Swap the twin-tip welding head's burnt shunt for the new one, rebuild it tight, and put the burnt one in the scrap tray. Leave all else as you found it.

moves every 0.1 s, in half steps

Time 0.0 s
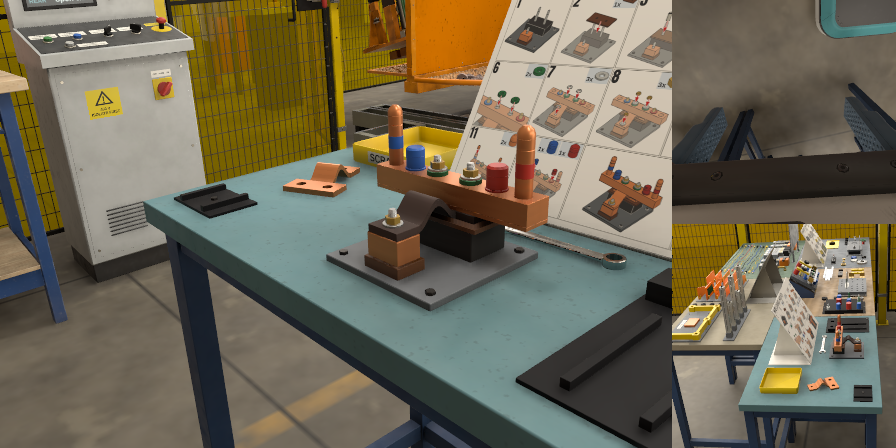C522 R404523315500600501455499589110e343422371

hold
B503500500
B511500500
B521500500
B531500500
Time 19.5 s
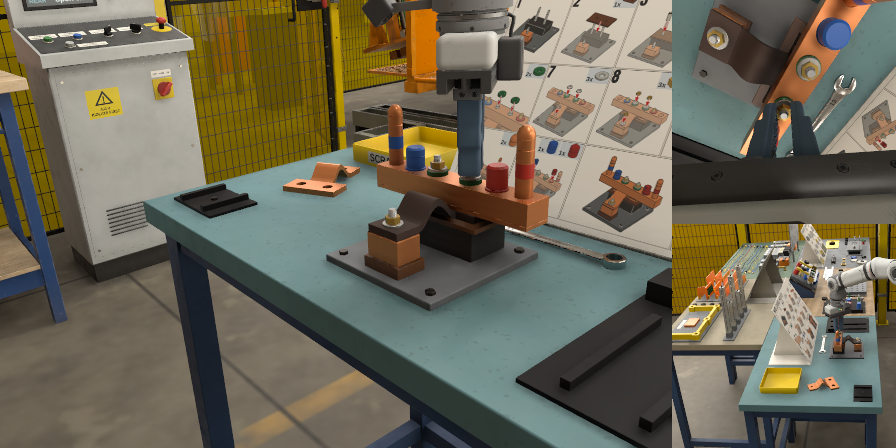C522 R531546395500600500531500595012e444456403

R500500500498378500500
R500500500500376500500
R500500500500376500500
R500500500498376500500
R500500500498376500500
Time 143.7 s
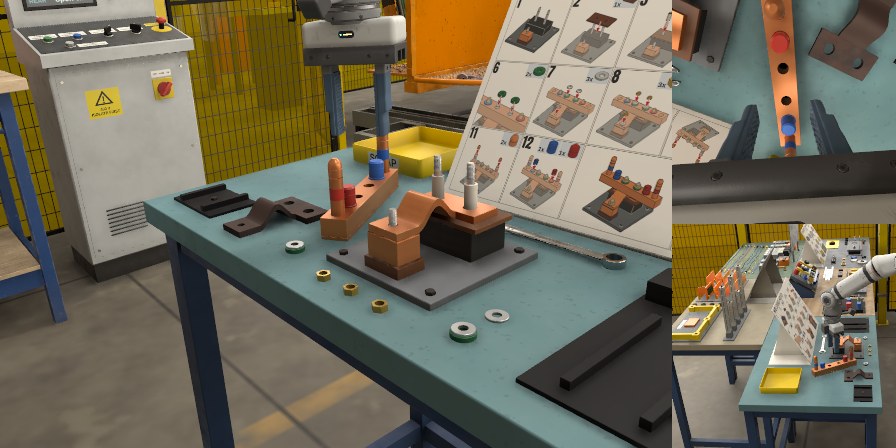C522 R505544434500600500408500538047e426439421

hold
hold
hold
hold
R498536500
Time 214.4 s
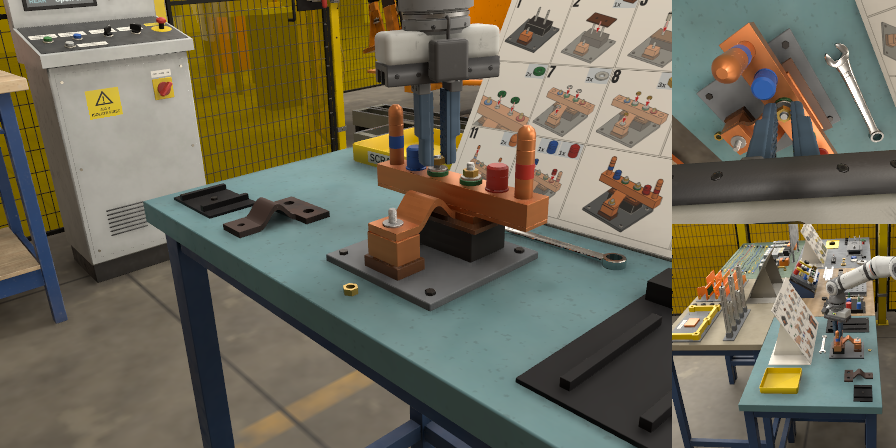C522 R524546404500600500600500507012e439450407

R500502500502620498500
R500502500500620498500
R500502500500620500500
R500502498502620500500
R500502498502620500500
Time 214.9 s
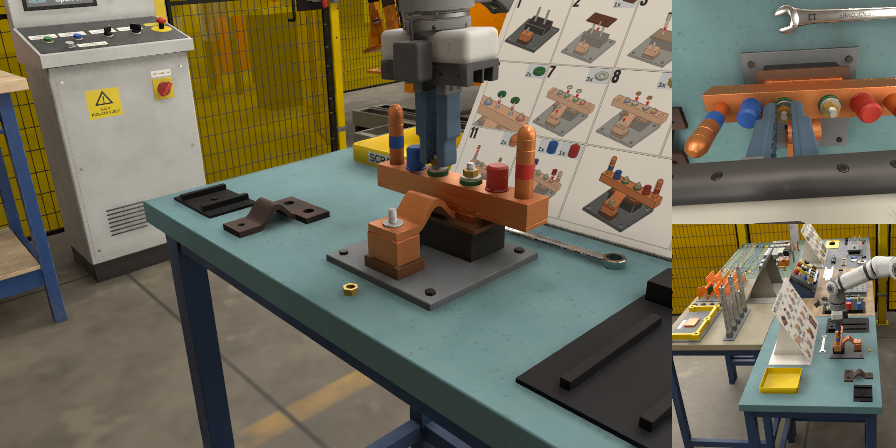C522 R524546404500600500556500417012e439450407

R500502498500612500510
R498502498500572500505
R498502500500530500500
R500500500
R502498500500492500500
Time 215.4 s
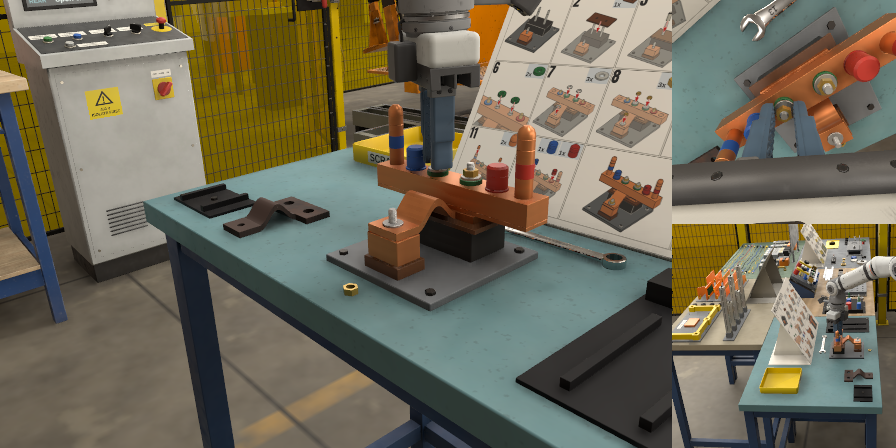C522 R524546404500600500516500401017e439450407

R500500500500450500500
R500500500500406500500
R498498500500382500500
R500498500500378500500
R500498500498378500500
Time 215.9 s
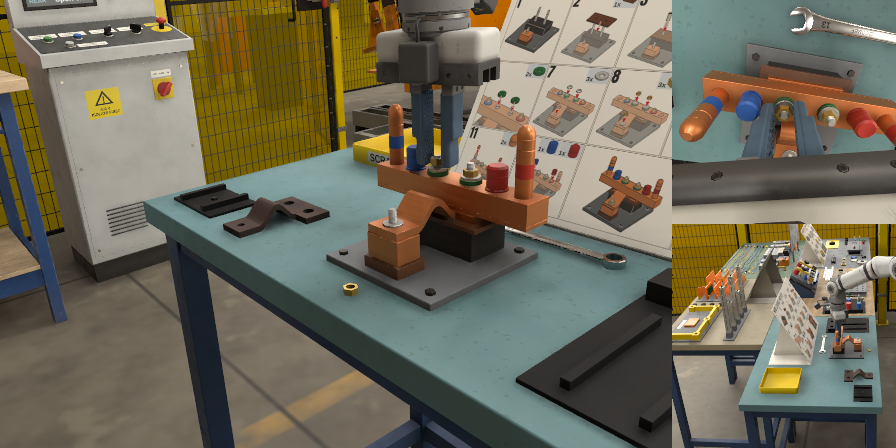C522 R524546404500600500585500448017e439450407

R500498500498376500500
R500498500500376500500
R500500498500376500500
R500500498500378500500
R498498500498376500500
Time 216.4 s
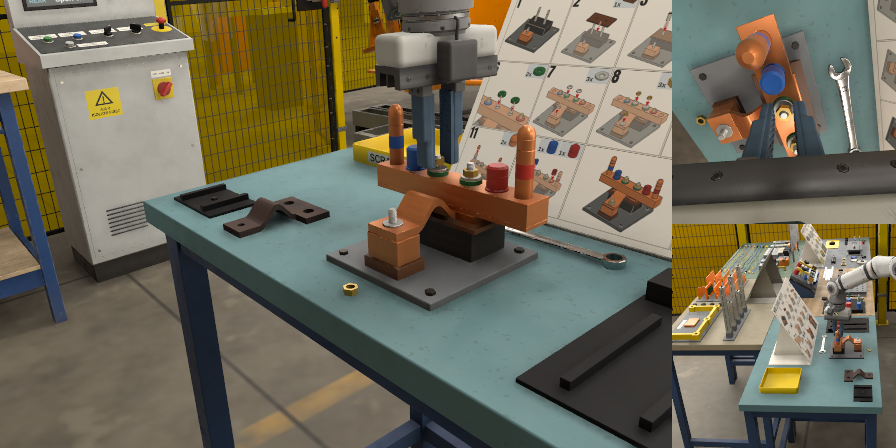C522 R524546404500600500586500552017e439450407

R498498500498376500500
R500498500498376500500
R500500500500378502500
R500500500498378502500
R500498500498376500500
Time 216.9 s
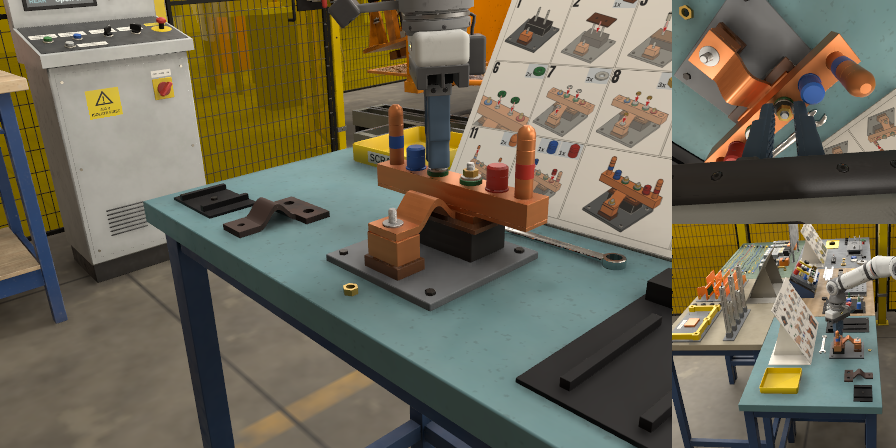C522 R524546404500600500494500600017e439450407

R500498500500376500500
R500498500500376500500
R500500500498378500500
R498498500498376500500
R498498500498376500500
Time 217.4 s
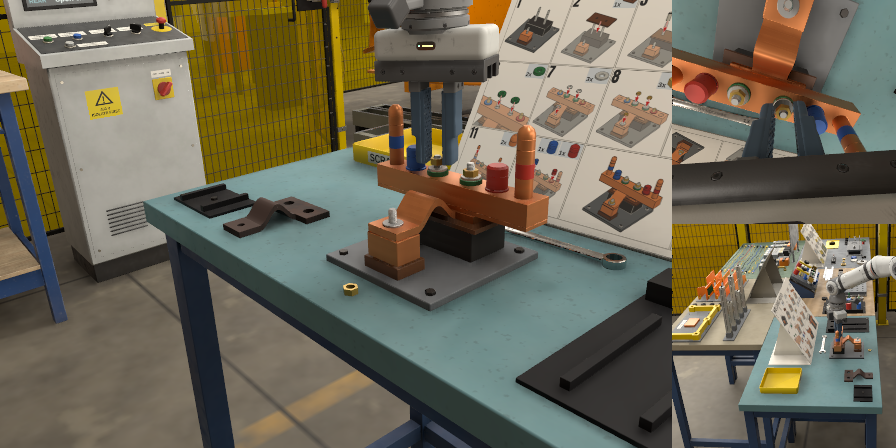C522 R524546404500600500408500540017e439450407

R500498498500376500500
R500500500500378500500
R500500500498378500500
R500500500498384500483
R500498500500424500500
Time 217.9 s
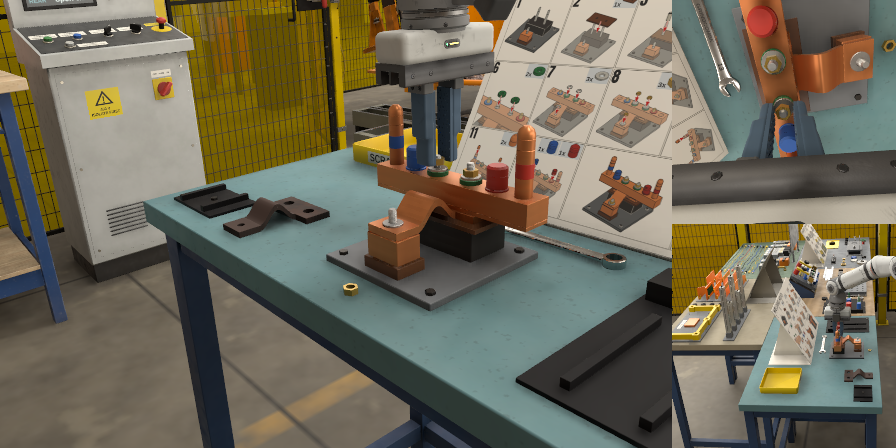C522 R524546404500600500419500441016e438450407

R500498500500470500500
hold
hold
hold
R498500500500548500500
R498500500500596500500
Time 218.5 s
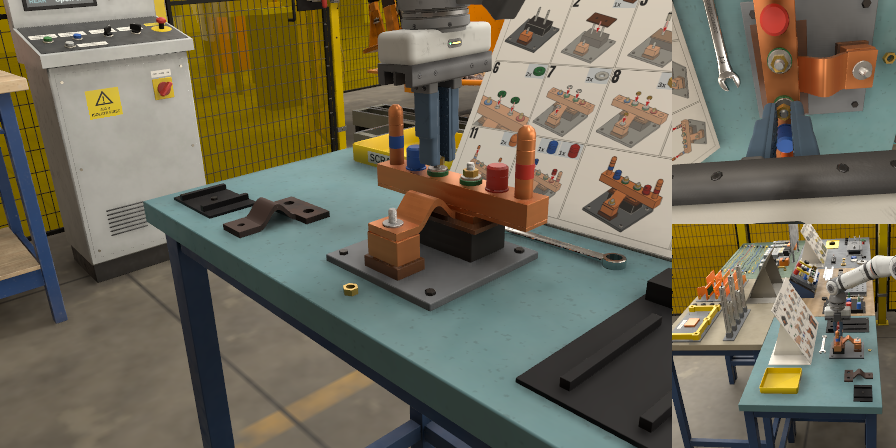C522 R524546404500600500416500446012e438449407

R498500500502622500500
R498500500502624500500
R498500500502624500500
R498500500500622500500
R498500500502622500500
